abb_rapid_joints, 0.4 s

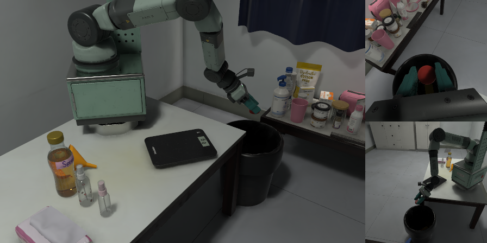R joints -60 68 31 110 21 -44 139, 54 552 467, 11 71 -70, 99 -16 0, 40. Camera 1146 102 1099, -84 13 -52, 15 99 -1
MoveAbsJ [-60.5,68.3,31.1,109.8,21.0,-44.1,138.5], vmax, fine, tool0;
g_MoveTo 39.9;

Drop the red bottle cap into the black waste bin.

MoveAbsJ [-68.2,82.2,30.9,97.8,23.2,-51.5,139.8], vmax, fine, tool0;
g_MoveTo 30.3;
